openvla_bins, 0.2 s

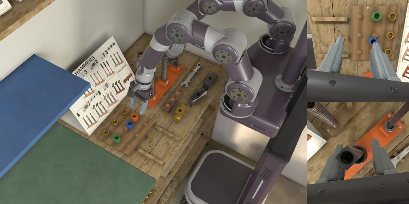R 60 -223 1775, -21 13 97, 92 -31 24, 46. L -68 24 1502, -19 75 64, -74 -54 41, 46. Base. Camera 1452, 1 -62 -79

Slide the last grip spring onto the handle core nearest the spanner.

129 128 129 128 128 128 124 128 128 128 128 128 128 126 128 128 128
